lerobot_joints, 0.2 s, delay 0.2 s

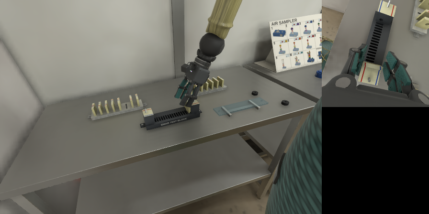R joints 155 11 -8 137 77 -21 39, 557 -221 90, 27 40 -88, 82 -57 0, 51. Torso joints 605. Base. Camera 232 259 457, 57 -59 -57, -76 -64 -10
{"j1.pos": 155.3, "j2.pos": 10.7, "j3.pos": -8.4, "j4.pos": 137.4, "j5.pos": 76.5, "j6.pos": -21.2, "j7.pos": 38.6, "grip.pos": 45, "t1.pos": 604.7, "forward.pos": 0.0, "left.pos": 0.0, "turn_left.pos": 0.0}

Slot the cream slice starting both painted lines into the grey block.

{"j1.pos": 154.0, "j2.pos": 12.7, "j3.pos": -7.5, "j4.pos": 137.4, "j5.pos": 78.7, "j6.pos": -19.2, "j7.pos": 35.4, "grip.pos": 37, "t1.pos": 605.1, "forward.pos": 0.2, "left.pos": 0.0, "turn_left.pos": 0.0}
